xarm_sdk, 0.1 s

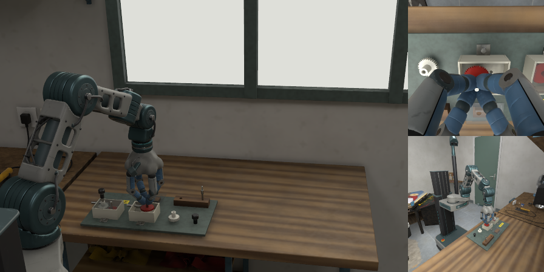R 606 -68 79, 0 0 -100, 73 68 0, 3, tips 0 -10 157, 12 0 157, 0 12 157, -10 0 157. Camera -746 -505 853, 91 17 -38, 17 -98 -3
arm.set_servo_cartesian([606.5, -67.8, 78.9, 179.9, 0.2, 133.0])
arm.set_gripper_position(15)
arm.move_thumb(0.0, -9.9, 156.8)
arm.move_index(11.7, 0.0, 157.1)
arm.move_middle(0.0, 11.8, 157.4)
arm.move_ring(-10.1, 0.0, 157.4)

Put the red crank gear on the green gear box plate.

arm.set_servo_cartesian([606.7, -67.7, 73.8, 179.4, 0.7, 133.0])
arm.set_gripper_position(0)
arm.move_thumb(0.0, -1.8, 152.6)
arm.move_index(-0.5, 0.0, 150.8)
arm.move_middle(2.0, -3.2, 149.4)
arm.move_ring(4.9, 0.0, 149.4)
